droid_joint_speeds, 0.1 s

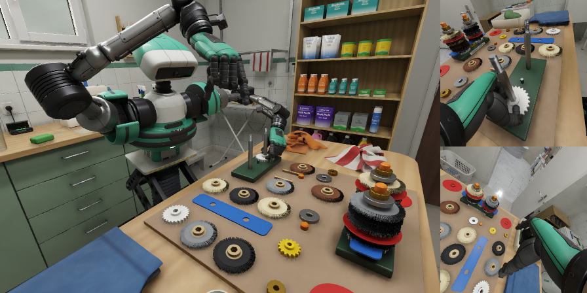R joints 128 39 -77 92 -96 98 -128, 525 -128 347, 0 0 -100, 100 0 0, 72, tips 15 -12 123, 15 105 124, 6 44 74, -10 40 66, -22 39 59. L joints 38 92 -36 119 124 -54 -19, 396 243 43, -28 -32 -91, -74 67 -1, 24, tips 17 -20 106, 17 -74 108, 6 -44 74, -10 -40 66, -21 -39 60. Torso joints 214. Base. Camera 859 -482 413, -66 66 -35, 71 70 -3

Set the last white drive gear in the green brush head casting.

[0.00, 0.00, 0.00, 0.00, 0.00, 0.00, 0.00, 0.25, 0.000, 0.000, 0.000, 0.000, 0.000, 0.000, 0.000, 0.000, 0.000, 0.000, 0.000, 0.000, 0.000, 0.000, 0.000, 0.09, 0.04, 0.11, 0.02, 0.07, -0.13, 0.10, 0.75, 0.000, 0.000, 0.000, 0.000, 0.000, 0.000, 0.000, 0.000, 0.000, 0.000, 0.000, 0.000, 0.000, 0.000, 0.000, 0.000, 0.000, 0.000, 0.00]
